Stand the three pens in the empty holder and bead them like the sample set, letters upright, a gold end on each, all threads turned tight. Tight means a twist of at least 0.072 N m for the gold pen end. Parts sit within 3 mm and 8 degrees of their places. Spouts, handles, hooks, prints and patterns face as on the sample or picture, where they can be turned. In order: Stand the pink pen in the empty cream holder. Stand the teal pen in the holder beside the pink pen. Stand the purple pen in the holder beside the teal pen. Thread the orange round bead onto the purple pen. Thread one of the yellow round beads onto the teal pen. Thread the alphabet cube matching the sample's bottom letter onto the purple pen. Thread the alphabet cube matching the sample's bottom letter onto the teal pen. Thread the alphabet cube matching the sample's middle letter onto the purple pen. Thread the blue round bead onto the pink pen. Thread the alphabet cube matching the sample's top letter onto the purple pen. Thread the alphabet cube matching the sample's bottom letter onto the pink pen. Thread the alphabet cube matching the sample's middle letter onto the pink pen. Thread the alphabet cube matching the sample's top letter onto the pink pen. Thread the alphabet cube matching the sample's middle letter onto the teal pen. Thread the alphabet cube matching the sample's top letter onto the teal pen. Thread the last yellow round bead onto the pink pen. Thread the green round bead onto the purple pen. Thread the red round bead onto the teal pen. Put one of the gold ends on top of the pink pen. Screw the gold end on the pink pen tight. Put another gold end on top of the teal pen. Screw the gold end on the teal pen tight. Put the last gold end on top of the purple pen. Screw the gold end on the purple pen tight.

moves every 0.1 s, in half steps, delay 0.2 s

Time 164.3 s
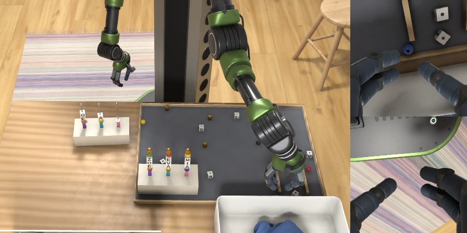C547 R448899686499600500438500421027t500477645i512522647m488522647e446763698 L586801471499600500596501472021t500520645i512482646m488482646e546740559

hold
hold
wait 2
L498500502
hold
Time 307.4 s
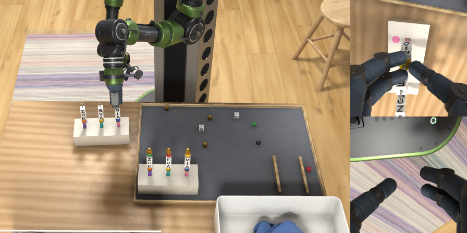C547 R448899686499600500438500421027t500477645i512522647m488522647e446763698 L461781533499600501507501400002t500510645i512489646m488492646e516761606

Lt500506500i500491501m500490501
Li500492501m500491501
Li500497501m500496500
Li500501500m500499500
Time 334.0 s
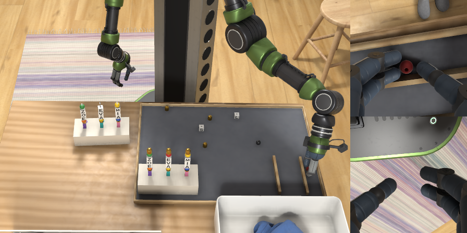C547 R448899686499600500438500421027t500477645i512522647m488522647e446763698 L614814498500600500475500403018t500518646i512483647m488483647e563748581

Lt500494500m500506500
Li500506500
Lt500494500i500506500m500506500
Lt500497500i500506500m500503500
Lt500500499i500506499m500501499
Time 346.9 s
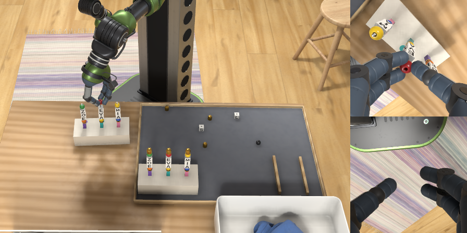C547 R428865716499600500438500421027t500477645i512522647m488522647e426729728 L449778533501600501428501431003t500511646i512491647m488489647e497724623

L500498500
hold
hold
hold
L498508500
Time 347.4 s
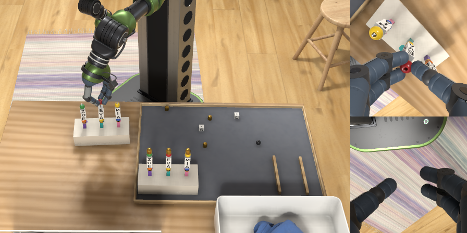C547 R428865716499600500438500421027t500477645i512522647m488522647e426729728 L449778533501600501428501431003t500511646i512491647m488489647e497724623

L496516497
L496520497
L498520498t500496499m500506498
Lt500499499i500501499m500502499
Lt500501500i500499500m500499500
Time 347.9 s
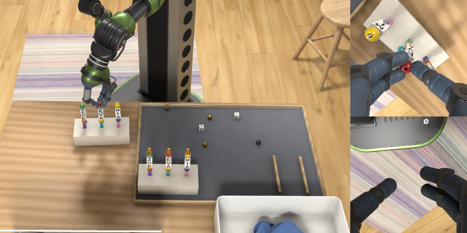C547 R428865716499600500438500421027t500477645i512522647m488522647e426729728 L448780532501600501428501431003t500511646i512491647m488489647e497724622

L502502502t500502500i500497500m500498500
Lt500503500i500496500m500497500
Lt500504500i500495500m500496500
Lt500506500i500492500m500494500
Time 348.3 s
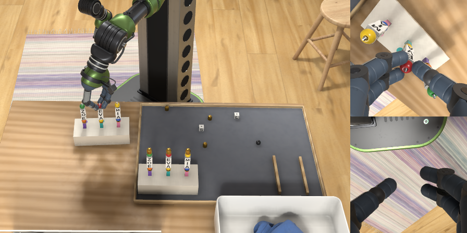C547 R428865716499600500438500421027t500477645i512522647m488522647e426729728 L448781532501600501428501431006t500513646i512490647m488488647e496724622

hold
hold
hold
hold
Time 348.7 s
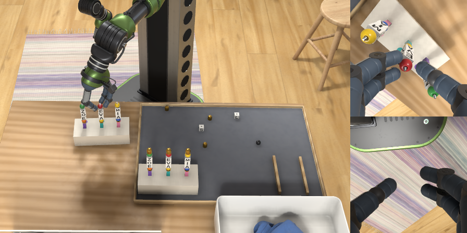C547 R428865716499600500438500421027t500477645i512522647m488522647e426729728 L448781532501600501428501431018t500518646i512483647m488483647e497724622

hold
L500496502
L498490502
L498478502
L502466502i500501500
L513450505
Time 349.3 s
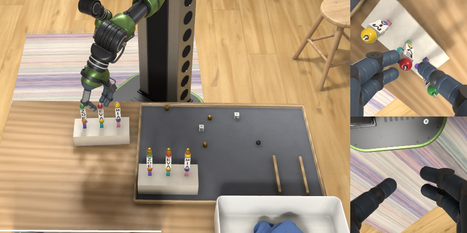C547 R428865716499600500438500421027t500477645i512522647m488522647e426729728 L448781532501600501428501431021t500519646i512481647m488481647e496724622

L533442509500502500500
L568464518500504500500
L597500526500506500500
L616528530500506500500
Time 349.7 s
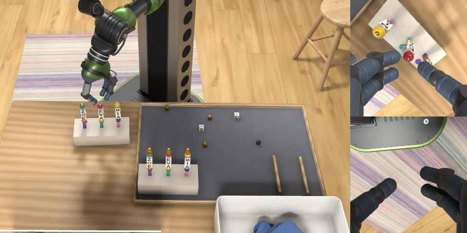C547 R428865716499600500438500421027t500477645i512522647m488522647e426729728 L450772532501600501428501431020t500519646i512482647m488481647e497724623

L620538531500506500500
L620540531500506500500
L618540531500506500500
L618540531500506500500
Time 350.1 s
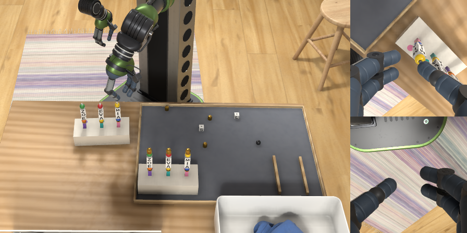C547 R428865716499600500438500421027t500477645i512522647m488522647e426729728 L469774537500600500425501434020t500519646i512482647m488481647e504727631

L618542531500506500500
L620542531500506500500
L620542531500506498500
L620542531498506498500
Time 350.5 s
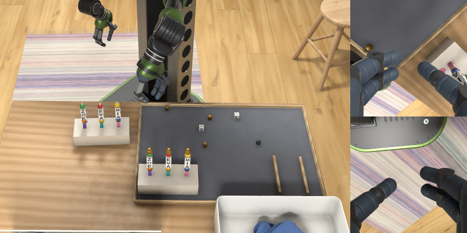C547 R428865716499600500438500421027t500477645i512522647m488522647e426729728 L491782542500600500423500436020t500519646i512482647m488481647e509729639

L618542531498506498500
L618540531500506500500
L619540529500506500500
L613544528500506498500
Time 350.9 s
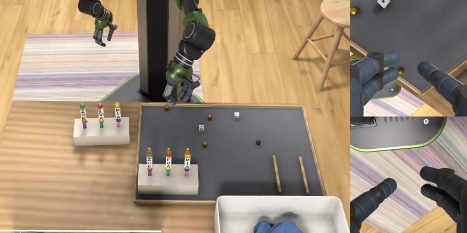C547 R428865716499600500438500421027t500477645i512522647m488522647e426729728 L513789547500600500420500440020t500519646i512482647m488481647e511729642

L599548525500506498500
L566550518
L535544509
L511530504
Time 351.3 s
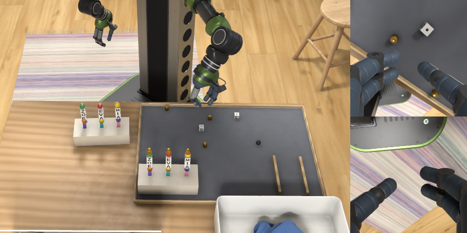C547 R428865716499600500438500421027t500477645i512522647m488522647e426729728 L533797551500600500418500443020t500519646i512482647m488481647e514729640

hold
L500504502
hold
hold
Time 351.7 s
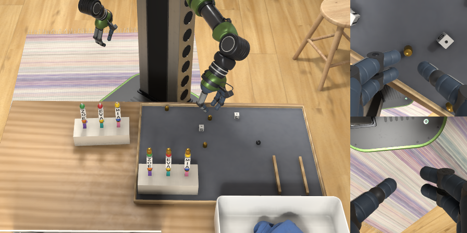C547 R428865716499600500438500421027t500477645i512522647m488522647e426729728 L538803552500600500418500443020t500519646i512482647m488481647e515728638

hold
L500514500
L500528498
L498544498500502500500
L500550498
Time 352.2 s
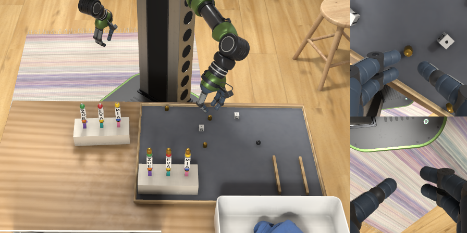C547 R428865716499600500438500421027t500477645i512522647m488522647e426729728 L538803552500600500418500443020t500519646i512482647m488481647e515728638

L500548500
L500538502
L500522502
hold
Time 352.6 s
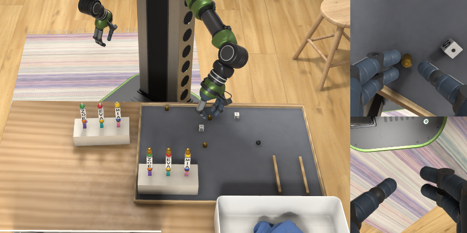C547 R428865716499600500438500421027t500477645i512522647m488522647e426729728 L538812552500600500417500444020t500519646i512482647m488481647e517728635

hold
Lt500495500i500505500m500506500
Lt500494500i500506500
Li500506500m500506500
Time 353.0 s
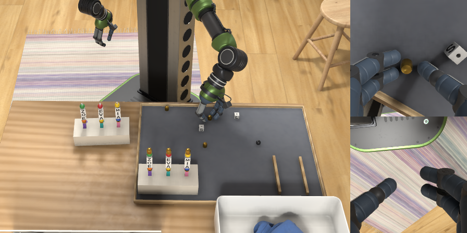C547 R428865716499600500438500421027t500477645i512522647m488522647e426729728 L538814552500600500417500444020t500519646i512482647m488481647e517727634

Lt500494499i500506499m500507499
Lt500494500i500506500m500506500
Lt500497500i500506500m500506500
Lt500498499i500501499m500502499
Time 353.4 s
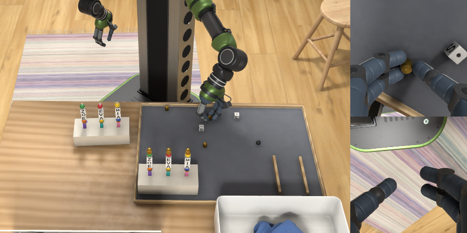C547 R428865716499600500438500421027t500477645i512522647m488522647e426729728 L538814552500600500417500444007t500513646i512489647m488488647e517727634

Lt500495497i500503498m500504497
L500504500t500491496i500504497m500506497
Lt500491496i500506497m500507497
hold
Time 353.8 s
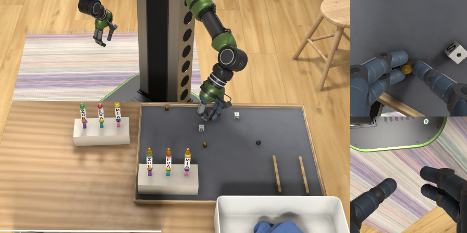C547 R428865716499600500438500421027t500477645i512522647m488522647e426729728 L538814552500600500417500444005t500512645i512491647m488489647e517727634

hold
hold
hold
hold
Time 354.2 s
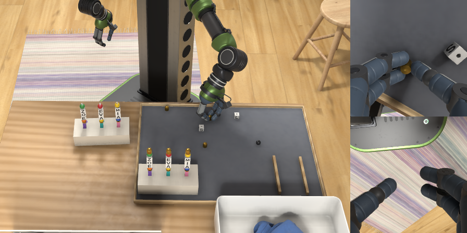C547 R428865716499600500438500421027t500477645i512522647m488522647e426729728 L538814552500600500417500444003t500511645i512492646m488489647e517727634

hold
L500486502
L494468501
L471450494500496500500
L441442488500490500500
L414440482500486500500
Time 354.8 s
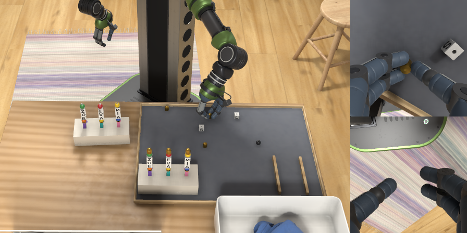C547 R428865716499600500438500421027t500477645i512522647m488522647e426729728 L537811552500600500417500444003t500511645i512492646m488489647e517728635

L400442479500486500500
L392444477498486500500
L390444477498486502500
L390444477500484502500
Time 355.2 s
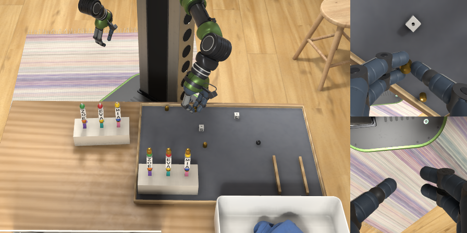C547 R428865716499600500438500421027t500477645i512522647m488522647e426729728 L522800548501600500422501437003t500511645i512492646m488489647e512729640

L391444475500484502500
L390444477500484502500
L390444477500484502500
L390444477500484502500
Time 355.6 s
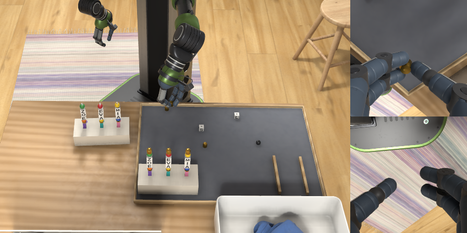C547 R428865716499600500438500421027t500477645i512522647m488522647e426729728 L502789544501600500429501430003t500510645i512492646m488489647e510729642

L390444477500486502500
L390444477500486502500
L393444476500486500500
L394448478500486500500
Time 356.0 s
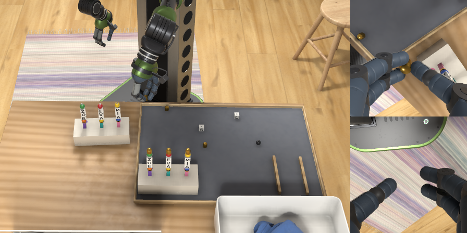C547 R428865716499600500438500421027t500477645i512522647m488522647e426729728 L482779540500600500435500424003t500510645i512492646m488489647e508729639

L402458480500486500500
L429484487500488502500
L458510493500492502500
L484520499
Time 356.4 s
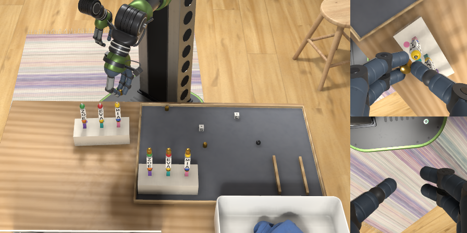C547 R428865716499600500438500421027t500477645i512522647m488522647e426729728 L463770536501600500442501418003t500510645i512492646m488489647e503727631

hold
hold
hold
hold
